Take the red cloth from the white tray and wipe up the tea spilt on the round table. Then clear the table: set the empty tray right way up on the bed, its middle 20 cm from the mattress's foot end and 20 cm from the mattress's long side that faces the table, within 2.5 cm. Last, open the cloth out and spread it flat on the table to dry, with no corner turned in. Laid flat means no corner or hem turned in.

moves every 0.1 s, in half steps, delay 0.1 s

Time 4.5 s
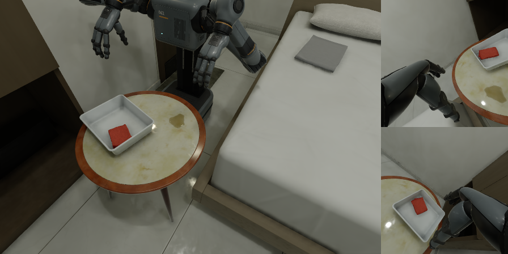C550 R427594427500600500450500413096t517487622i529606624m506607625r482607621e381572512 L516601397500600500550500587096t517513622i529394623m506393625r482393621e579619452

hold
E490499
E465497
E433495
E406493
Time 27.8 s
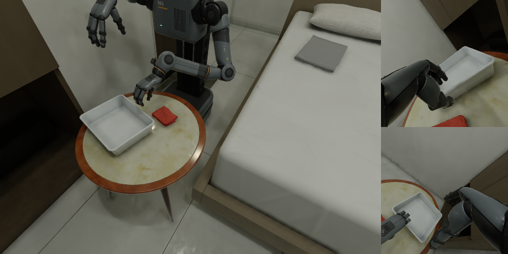C550 R427583427500600500450500413096t517487622i529606624m506607625r482607621e381561512 L444656421478595478566531568044t517483623i526423625m506423624r485423621e552649473

L470502501491512509500
L492500501
hold
hold
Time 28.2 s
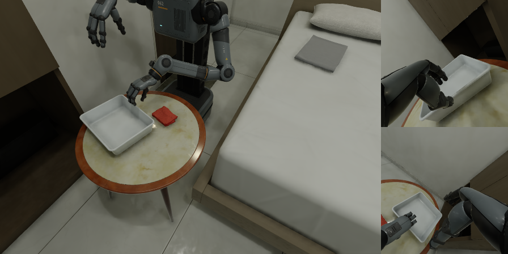C550 R427583427500600500450500413096t517487622i529606624m506607625r482607621e381561512 L438656421471593475569538561044t517483623i526423625m506423624r485423621e551648472

hold
L495526494
L491550491
L489560491
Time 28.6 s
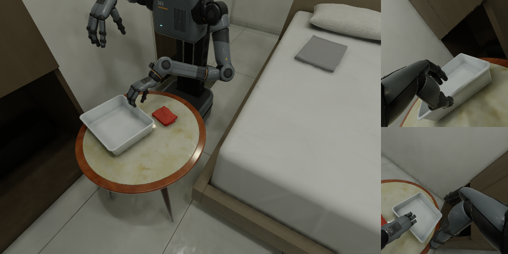C550 R427583427500600500450500413096t517487622i529606624m506607625r482607621e381561512 L438660420472593475569538561044t517483623i526423625m506423624r485423621e551649472

L491560491
L491560489500500498500
L491556489
L493534495
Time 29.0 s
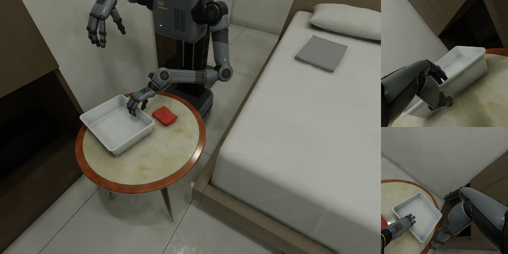C550 R427583427500600500450500413096t517487622i529606624m506607625r482607621e381561512 L436673418472593475570537561044t517483623i526423625m506423624r485423621e549651475

hold
hold
hold
Lt500496500i500503500m500502500r500503500
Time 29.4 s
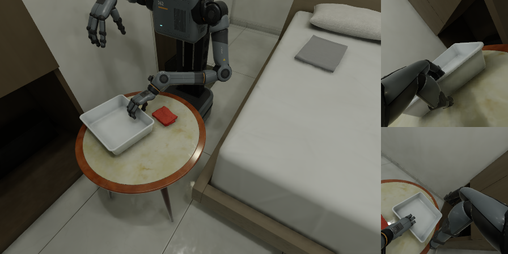C550 R427583427500600500450500413096t517487622i529606624m506607625r482607621e381561512 L435675418472593475570537561044t517483623i526423625m506423624r485423621e548651476

Lt500494500i500505500m500505500r500505500
hold
L500500500t500496500i500505500m500505500r500505500
Lt500497500i500505500m500504500r500505500
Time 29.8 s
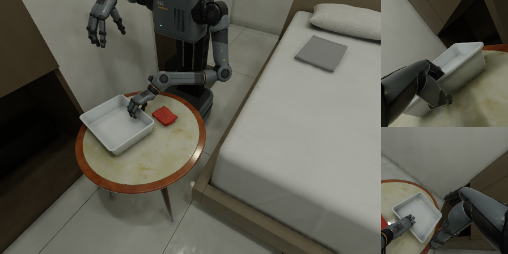C550 R427583427500600500450500413096t517487622i529606624m506607625r482607621e381561512 L435675418472593475570537561034t517478623i526428625m506428624r485427621e548651476

Lt500497500i500505500m500504500
Lt500497500i500505500m500504500r500504500
Lt500496500i500505500m500504500r500504500
Lt500496500i500505500m500504500r500504500
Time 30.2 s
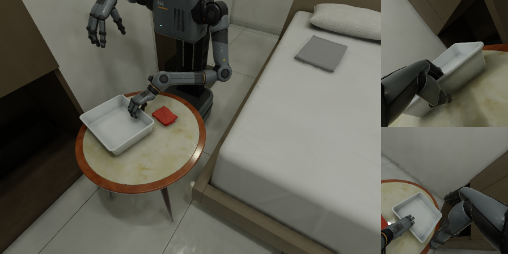C550 R427583427500600500450500413096t517487622i529606624m506607625r482607621e381561512 L435675418472593475570537561025t517474623i525434625m506433624r486433621e548651476

Lt500496500i500505500m500504500r500504500
Lt500496500i500505500m500504500r500504500
Lt500496500i500505500m500504500r500504500
Lt500496500i500505500m500505500r500505500
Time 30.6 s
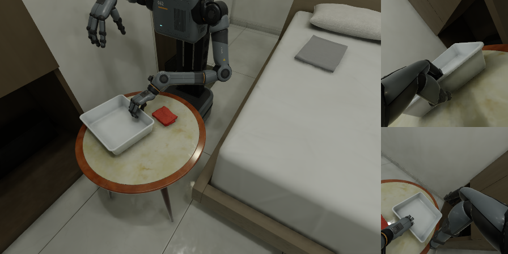C550 R427583427500600500450500413096t517487622i529606624m506607625r482607621e381561512 L435675418472593475570537561015t517470623i525440625m506438624r486438621e548651476

Lt500496500i500505500m500505500r500505500
Lt500496500i500505500m500505500r500505500
Lt500496500i499505500m500505500r500505500
Lt500496500m500505500r500505500
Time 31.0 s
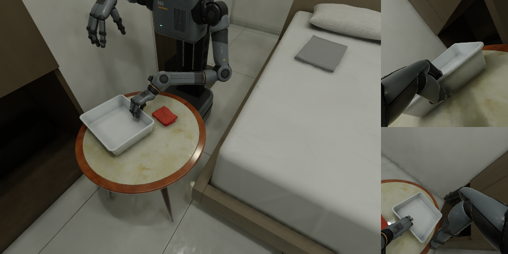C550 R427583427500600500450500413096t517487622i529606624m506607625r482607621e381561512 L435675418472593475570537561005t517465624i524445625m506443624r487443621e548651476

Lt500501500m500505500r500504500
Lt501489496i499507497m500502499r501506500
Lt503477491i499513494m500504497
Lt504469485i499518491m500506495
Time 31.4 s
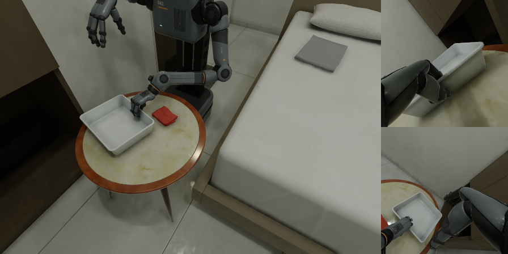C550 R427583427500600500450500413096t517487622i529606624m506607625r482607621e381561512 L435675418472593475570537561000t517463623i524448625m506448624r487449621e548651476

Lr500506497
Lt504471486i498519491m500507496r501507497
Lm500507497
hold
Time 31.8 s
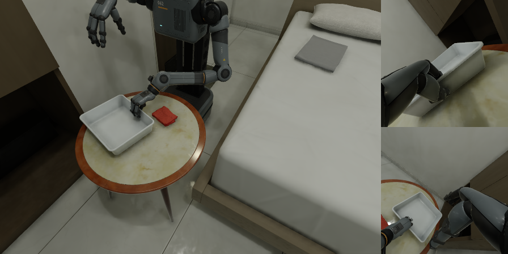C550 R427583427500600500450500413096t517487622i529606624m506607625r482607621e381561512 L435676418472593475570537561000t517461623i524448625m506448623r487450622e548651476

hold
hold
L508462497496498504500
L516426496493498509500e519492492
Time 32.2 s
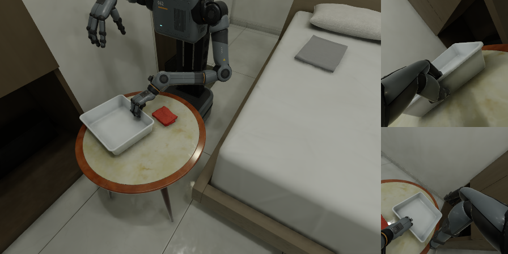C550 R427583427500600500450500413096t517487622i529606624m506607625r482607621e381561512 L435675418472593475570537561000t517462623i524448625m506448624r487450622e548651476

L528416495493494509500e523490493
L539420492495488507500e522494502
L557426490496480504500e523498512
L571432488498472502500m500506497r501507496e522500518
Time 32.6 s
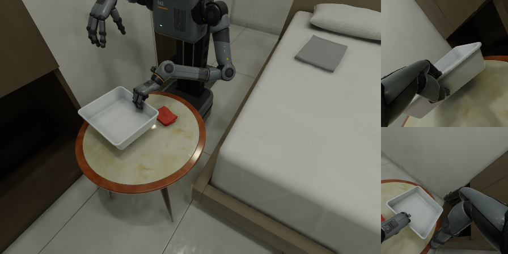C550 R427583427500600500450500413096t517487622i529606624m506607625r482607621e381561512 L442657416469590470563543564000t517462623i524448625m506448624r487450622e553650475

L579436487498468500500
L581436487498468498500
L583438485498468500500
L585444485498468500500
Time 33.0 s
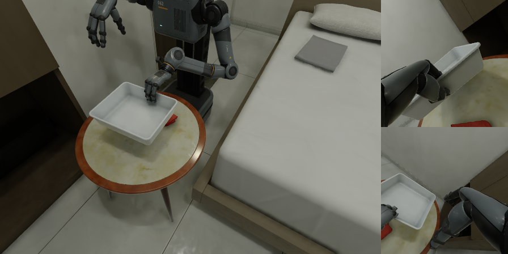C550 R427583427500600500450500413096t517487622i529606624m506607625r482607621e381561512 L460643412476590463547544577000t517462623i524448625m506449624r487451621e557650479

L589458484498466498500
L593470482498464498500e520498518
L597484482498464500500e525498525
L600496479498462500500e526498533
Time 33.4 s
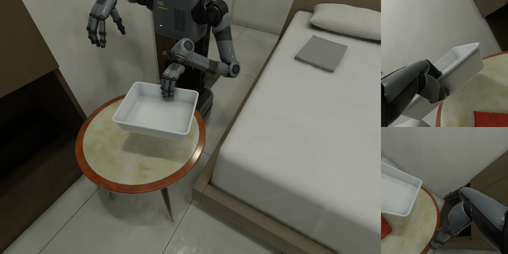C550 R427583427500600500450500413096t517487622i529606624m506607625r482607621e381561512 L479635408486590458526544586000t517462623i524448625m506449624r487451621e561649482

L600502479498462498500
L600500479498462498500
L602502479498462498500
L602502479498462498500
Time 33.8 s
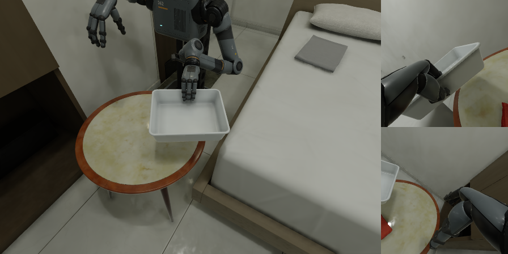C550 R427583427500600500450500413096t517487622i529606624m506607625r482607621e381561512 L501635403498590456502544590000t517462623i524448625m506449624r487451621e566649489

L602502479498462498500e514496521
L600500477498462498500i498520490m500504497e514496515
L602502477498462498500e507498511
L602502477498462498500e503500510
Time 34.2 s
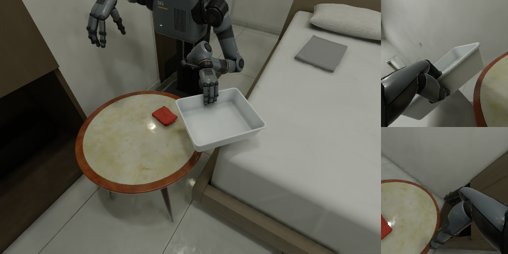C550 R427583427500600500450500413096t517487622i529606624m506607625r482607621e381561512 L523636398510590457478544587000t517462623i524448625m506448623r487451621e569649494

L600502479498462498500e502500504
L600500479498462498500e502498498
L600500477498462496500e501498492
L602500477498462496500e501498488
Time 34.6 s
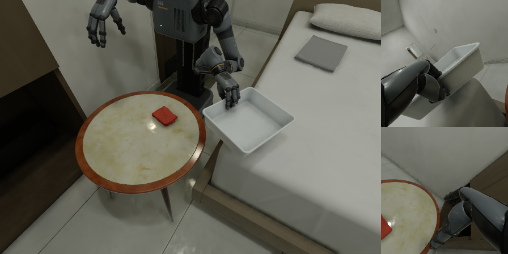C550 R427583427500600500450500413096t517487622i529606624m506607625r482607621e381561512 L546636392522589461455545577000t517462623i524448625m506448623r487451621e569649495

L602502477498462498500e500498484
L598502477498464498500e502496478
L590506480498464498500e500496478
L577514484498468498500e498496480
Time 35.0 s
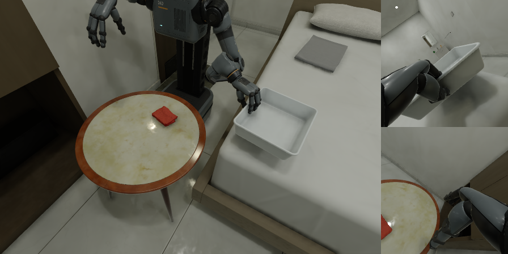C550 R427583427500600500450500413096t517487622i529606624m506607625r482607621e381561512 L567637387532589468436545562000t517462623i524448625m506448623r487451621e569648491

L551528488498480496500
L525540493
L510542497t504472487m500504499
L502538500
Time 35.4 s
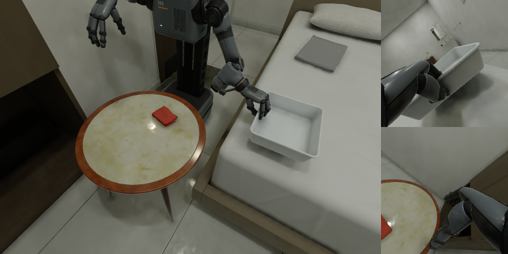C550 R427583427500600500450500413096t517487622i529606624m506607625r482607621e381561512 L577644385536589472429546554000t517462623i524448625m506448623r487451621e569648490

L498532502
L498526502
L500520500
L500518500
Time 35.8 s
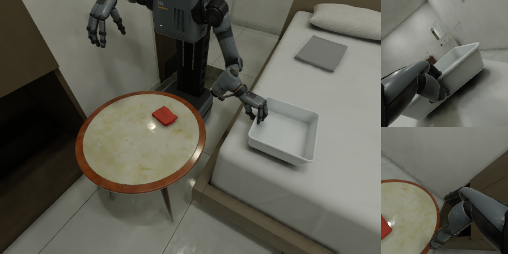C550 R427583427500600500450500413096t517487622i529606624m506607625r482607621e381561512 L577651385537589472429546554000t517462623i524448625m506448624r487451621e568649493

L500512500
hold
hold
hold
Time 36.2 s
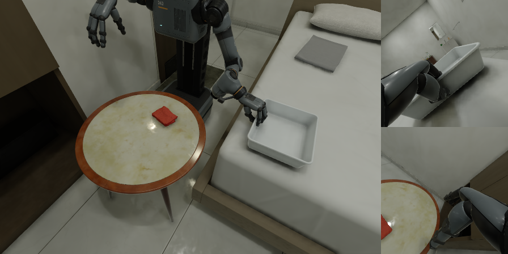C550 R427583427500600500450500413096t517487622i529606624m506607625r482607621e381561512 L577653385537589472430546554000t517462623i524448625m506448624r487451621e568649494

hold
hold
L500496502
hold
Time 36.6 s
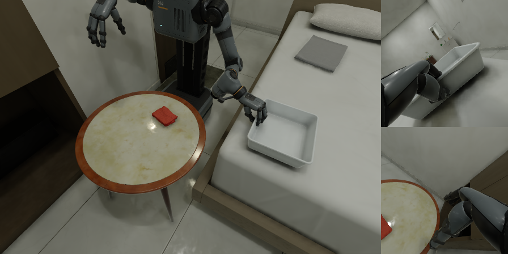C550 R427583427500600500450500413096t517487622i529606624m506607625r482607621e381561512 L577653385537589471430546554000t517462623i524448625m506448624r487451621e568649494

hold
hold
L498500500
L498504498
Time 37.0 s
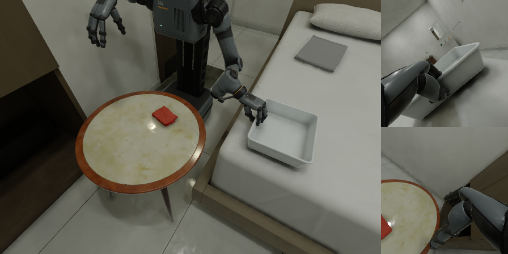C550 R427583427500600500450500413096t517487622i529606624m506607625r482607621e381561512 L577653385537589471429546554000t517462623i524448625m506448624r487451621e568649494

L498506498
L498508498
L500508500e506498501
L500508500
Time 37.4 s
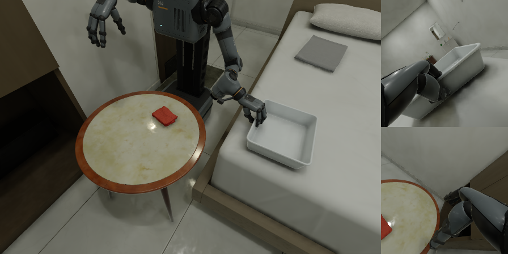C550 R427583427500600500450500413096t517487622i529606624m506607625r482607621e381561512 L577655385537589472430546554000t517462623i524448625m506448624r487451621e567649494

L500498500
hold
hold
hold
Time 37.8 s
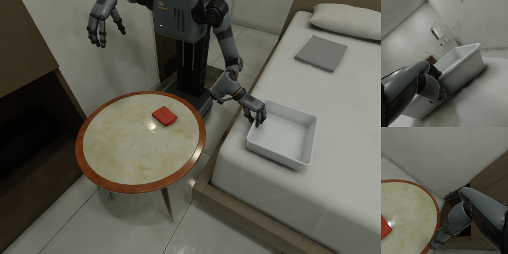C550 R427583427500600500450500413096t517487622i529606624m506607625r482607621e381561512 L577655385537589472430546554000t517462623i524448625m506448624r487451621e568649494

hold
hold
L500500500t503481493i499514494m500502499r500505498
Lt501495499i500503499m500501500r500501499
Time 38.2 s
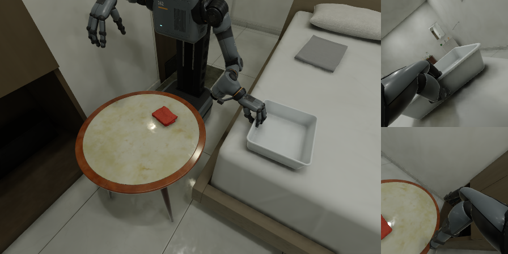C550 R427583427500600500450500413096t517487622i529606624m506607625r482607621e381561512 L577655385537589472430546554000t517462623i524448625m506448624r487451621e568649494

L498500502t500501500i500499500m500499500r500499500
Lt500501500i500499500m500498500r500498500
Lt500502500i500499500m500498500r500498500
L500500500500500500500t500502500i500498500m500497500r500498500
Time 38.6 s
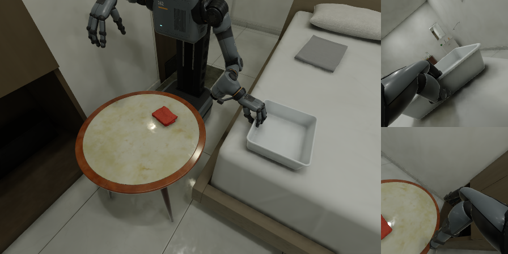C550 R427583427500600500450500413096t517487622i529606624m506607625r482607621e381561512 L577655385537588471430547554002t517464623i524445625m506447624r487449621e568649494

Lt500507500i501488501m500492500r499493499
Lt500512500i501485500m500488500r499488500
Lt500516500i501484499m500485500r499484500
Lt500513500i501488498m500486500r498483500
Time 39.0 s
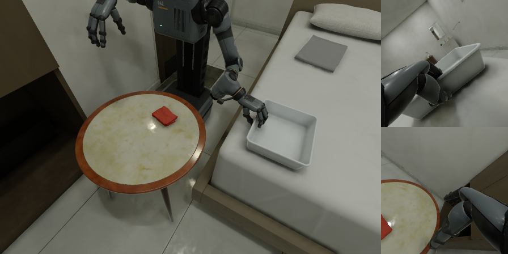C550 R427583427500600500450500413096t517487622i529606624m506607625r482607621e381561512 L577655385537589472430547554021t517473623i525433626m506437624r486440621e568649494

Lt500507500i501493499m500489500r499487500
hold
hold
hold
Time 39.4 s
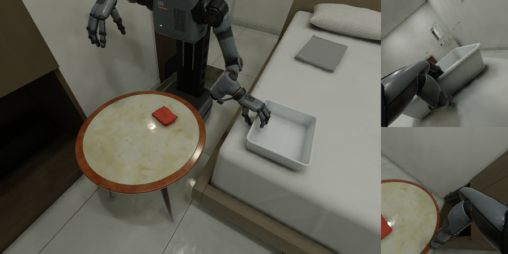C550 R427583427500600500450500413096t517487622i529606624m506607625r482607621e381561512 L577655385537588471430547554042t517482623i526424624m506424624r485425621e568649494

hold
hold
L498500502
hold
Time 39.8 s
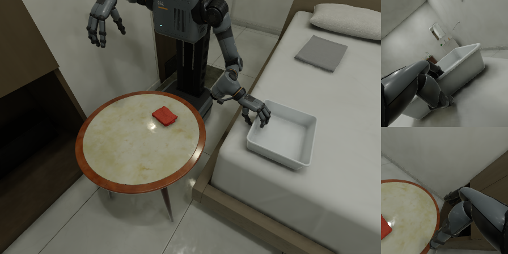C550 R427583427500600500450500413096t517487622i529606624m506607625r482607621e381561512 L577655385537588471430547554042t517482623i526424624m506424624r485424621e568649494

L498498502
L498494502
L496484502
L490458505
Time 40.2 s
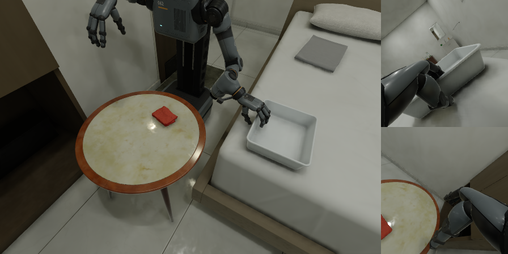C550 R427583427500600500450500413096t517487622i529606624m506607625r482607621e381561512 L576654385537588472430547554042t517482623i526424624m506424624r485424621e568649494

L487434509
L487422511
L483420512500502500500
L477436511502510500500
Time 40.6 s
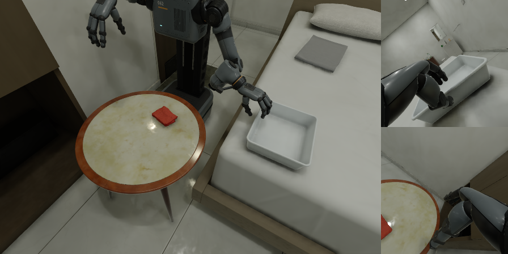C550 R427583427500600500450500413096t517487622i529606624m506607625r482607621e381561512 L574640387537588471430547554042t517482623i526424624m506424624r485424621e567649490

L471458507502520500500
L466478506502530502500
L462492506504536502500e517496526
L460496506504536502500e519494528
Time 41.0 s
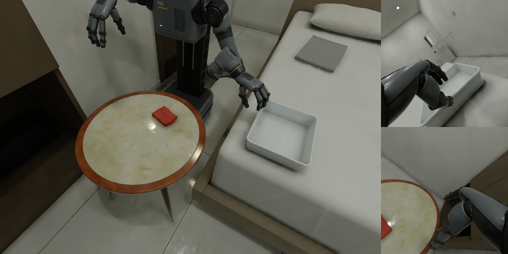C550 R427583427500600500450500413096t517487622i529606624m506607625r482607621e381561512 L567632389531589467440545566042t517482623i526424624m506424624r485424621e568648489

L460496506504536502500
L460496506502538502500
L462494504502538502500
L462496504504536502500
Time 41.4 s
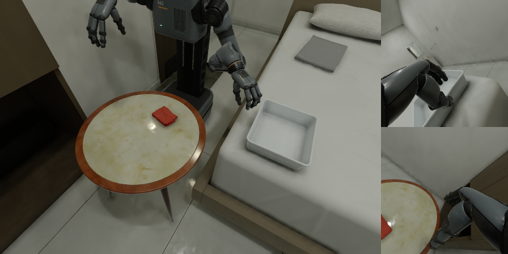C550 R427583427500600500450500413096t517487622i529606624m506607625r482607621e381561512 L558631390520590462460543581042t517482623i526424624m506424624r485424621e572647495

L460496506504536502500
L460496506502538502500e520490516
L460496504502538502500e522486514
L462496504504538504500
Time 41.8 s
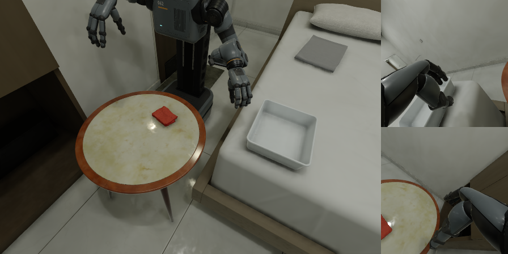C550 R427583427500600500450500413096t517487622i529606624m506607625r482607621e381561512 L549630391509591461484540590042t517482623i526424624m506424624r485424621e575645499

L462498506504536504500
L461506508502536502500
L463510510500538502500
L463518514500538502500
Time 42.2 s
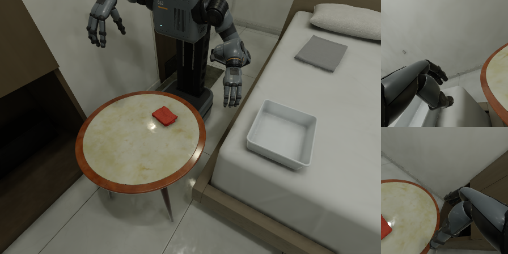C550 R427583427500600500450500413096t517487622i529606624m506607625r482607621e381561512 L540631393497592462510538592042t517482623i526424624m506424624r485424621e579643500

L465522516498538502500
L465524516498538502500
L465524516498536502500
L464526516500536502500
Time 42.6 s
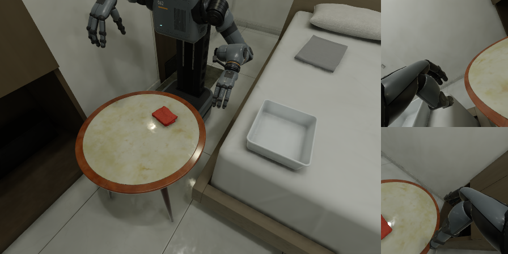C550 R427583427500600500450500413096t517487622i529606624m506607625r482607621e381561512 L532635396485592464535539585042t517482623i526424624m506424624r485424621e582640506

L464526516500538502500
L465526516498538502500
L465528516498538502500
L464528516500538502500
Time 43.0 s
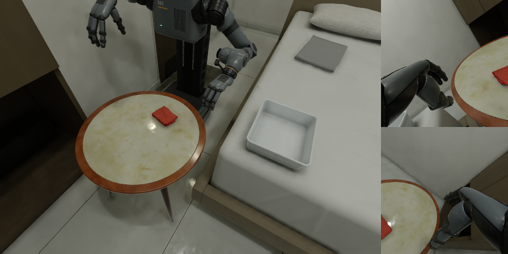C550 R427583427500600500450500413096t517487622i529606624m506607625r482607621e381561512 L524641400475591469556540572042t517482623i526424624m506424624r485424621e587636507

L464526516500538502500
L465526516498536502500
L465524514498536502500
L463524514500538502500
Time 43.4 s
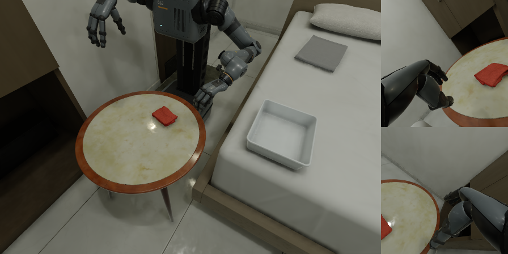C550 R427583427500600500450500413096t517487622i529606624m506607625r482607621e381561512 L515647404466591476574542553042t517482623i526424624m506424624r485424621e591631504

L463526514500538500500
L463526514498538500500
L464526516498538502500
L464524516500536502500
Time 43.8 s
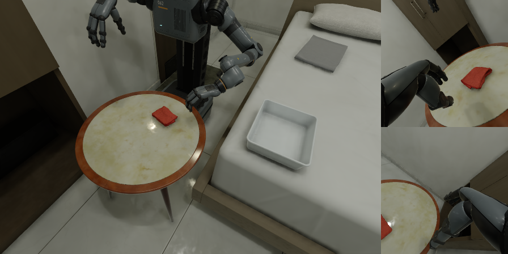C550 R427583427500600500450500413096t517487622i529606624m506607625r482607621e381561512 L507653407460591486585543530042t517482623i526424624m506424624r485424621e591630496

L463524514500536502500
L463526514500538502500
L469522511498534500500
L483512506498518500500
